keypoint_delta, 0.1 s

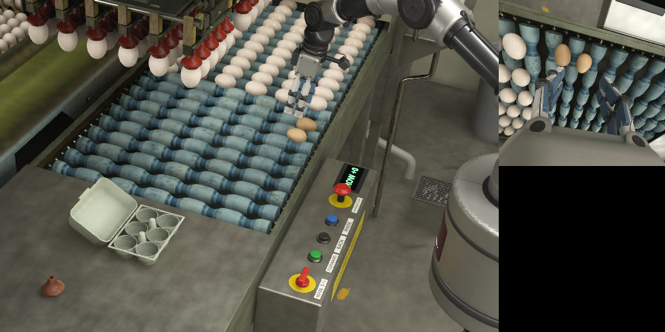R 212 1096 1854, -12 99 5, -34 0 -94, 72. Camera 1177, 4 58 82, 100 -8 0

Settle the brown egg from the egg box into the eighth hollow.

R511469496503500503500499494
